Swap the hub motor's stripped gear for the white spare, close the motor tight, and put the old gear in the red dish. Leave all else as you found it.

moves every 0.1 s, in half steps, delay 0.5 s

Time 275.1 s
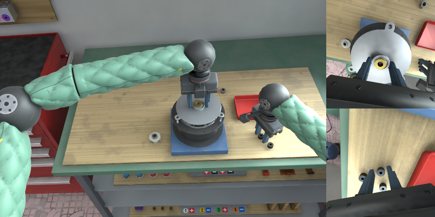C550 R573728398500600500458500591031e639690293 L516689407500600500600500500043e396633364

L499486496501500489500
L496488498501500466500
L493492498500500459500
L499494498499500477500
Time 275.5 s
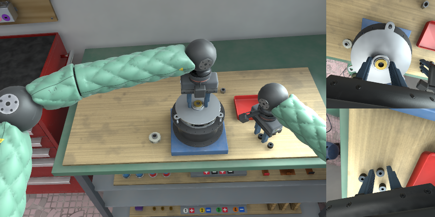C550 R572728398500600500458501591031e639690293 L515689408495600500600505500043e397633364

L500490497499500511500
L505490496500500526500
hold
hold
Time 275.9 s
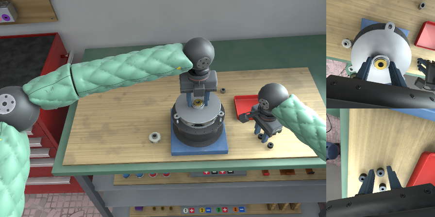C550 R572727398500600500458500591031e639690294 L516687407500600501600500500043e395633364

hold
hold
R500488497 L499488496
R502482496 L499478496
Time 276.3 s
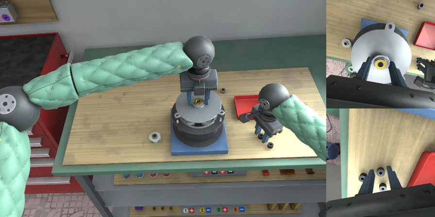C550 R573728398500600500458500591031e639690293 L516687407499600500600501500043e396633364

R500470497501502502500 L487466503
R496460498502506499497 L466462512
R492446499502510499500 L441464523
R486434501500512500500 L422470531e460500502
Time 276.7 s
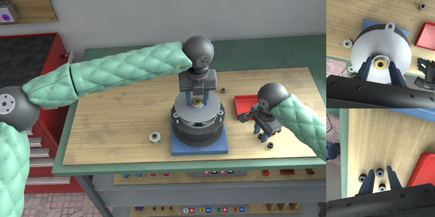C550 R572727398500600500458501591031e639690293 L515686408500600500600500500043e395633364

R471422503500514500500 L404474540e444502502
R455414506500514500500 L390478546e437508502
R440414508500514500500 L386484547e436514501
R424414511500514500500e467472576 L383486550e435518499
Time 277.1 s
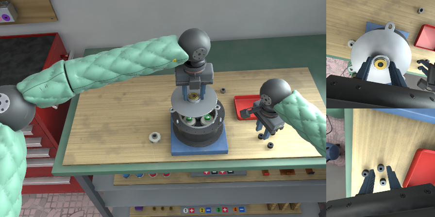C550 R572721398500600500460500592028e639689294 L511680410500600500600500500043e393631363

R412422513499512498500e461468581 L386488547e440518500
R406430512500512500500e456468585 L386492547e443520500
R399440513500512500500e452470586 L384496548e445522499
R399448513500512500500e448472584 L387500549e449524498
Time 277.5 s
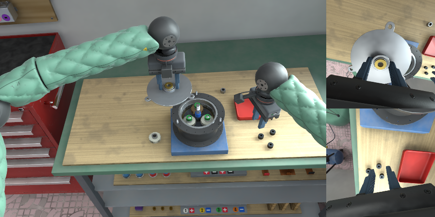C550 R565704400500600500470500595028e637686300 L489676419500600500600500500043e378630362

R402458513500512500500e449462573 L395502545e455526498
R406468512500514500500e450454562 L404506540e462526500
R418482510500514500500e456466554 L419512530e471526503
R434496508501512502500 L435516525e480526504
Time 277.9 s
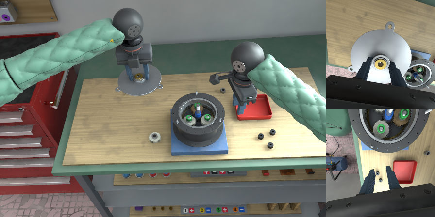C550 R545688403500600500480500598028e629679317 L464675431500600500600500500043e360632360

R457510504501510502500 L457518517
R474516503500508500500 L474518509
R489510499500506500500 L488508502
R495500497
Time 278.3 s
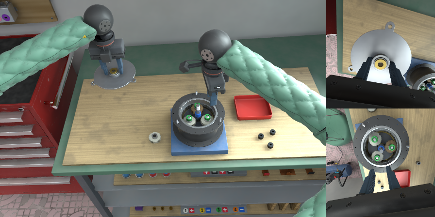C550 R524680406501600500490500600028e618670332 L441677441500600500600500500043e347636358

hold
hold
R498498501500526500500
R497500505500556500500
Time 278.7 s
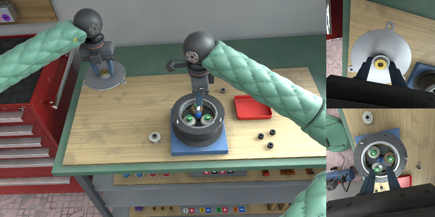C550 R516683408501600500497500600028e613668338 L433682445500600500600500500043e341639357

R498500510501576502500e492492506
R499502511501588502500
R499504511500594500500
R498506517500598500500e487494513
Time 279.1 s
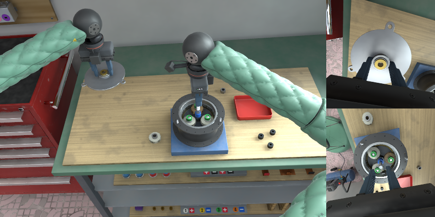C550 R516683408501600500498500600028e613668339 L433682444500600500600500500043e340639357

R497508521500598500500e489492512
R498510520500596500500e487500516
R498512517500582500500e490502513
R500516513500566500500e492506512
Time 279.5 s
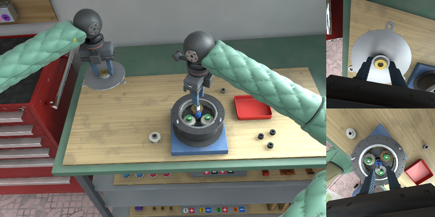C550 R516684410500600500549500587028e613666339 L433682445500600500600500500043e341639357

R499532506502538499500e496512508
R499548498e503520503
R497546497500502500500
R497536497
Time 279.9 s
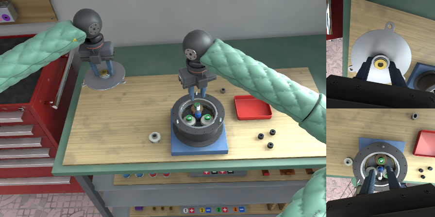C550 R516687415500600500595500531028e611665340 L433682445500600500600500500043e341639357

R497522497
R497512497501498502472
hold
R499496498500500500500
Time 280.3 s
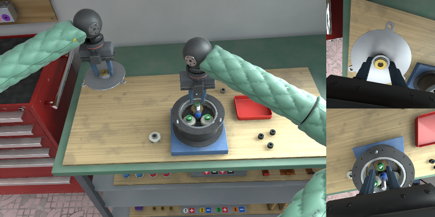C550 R516696417500600500600500500028e612666340 L433682445500600500600500500043e341639357

hold
hold
hold
R497490497
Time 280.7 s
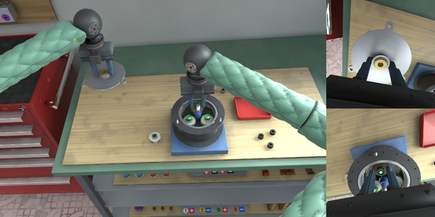C550 R516701417500600500600500500021e613669339 L433682445500600500600500500043e340639357

R497482497
R497468497
R499456498
R499442498
R500436503e481478515
